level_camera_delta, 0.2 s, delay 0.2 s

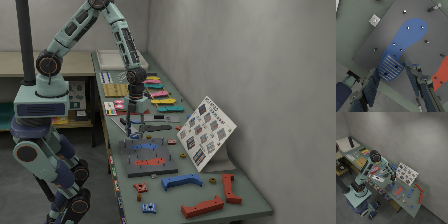R -99 721 1318, 0 100 -1, 94 -1 -35, 50. Base. Camera 1559, 3 41 91, 100 -8 0

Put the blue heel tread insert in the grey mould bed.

R501503503502500501490 B500500500
